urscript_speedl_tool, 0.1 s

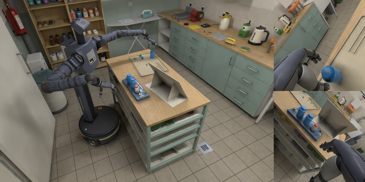R -276 837 1022, 0 100 0, 78 0 63, 96, tips 15 -12 123, 21 106 124, 4 106 125, -13 107 122, -28 104 102. L 149 942 2007, 0 100 0, -99 0 12, 68, tips 16 -5 125, 23 -88 126, 6 -88 125, -10 -40 66, -21 -39 60. Base. Camera 1930, -3 63 78, 100 5 0

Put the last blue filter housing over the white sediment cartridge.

speedl(in_tool([0.000, 0.000, 0.000, 0.00, 0.00, 0.00]), a=5) # right
rq_move(0) # right
set_thumb([0.000, 0.000, 0.000]) # right
set_index([0.000, 0.000, 0.000]) # right
set_middle([0.000, 0.000, 0.000]) # right
set_ring([0.000, 0.000, 0.000]) # right
set_little([0.000, 0.000, 0.000]) # right
speedl(in_tool([0.000, 0.000, 0.000, 0.00, 0.00, 0.00]), a=5) # left
rq_move(75) # left
set_thumb([0.000, 0.000, 0.000]) # left
set_index([0.000, 0.000, 0.000]) # left
set_middle([0.000, 0.000, 0.000]) # left
set_ring([0.000, 0.000, 0.000]) # left
set_little([0.000, 0.000, 0.000]) # left
set_base([0.000, 0.000, 0.00])
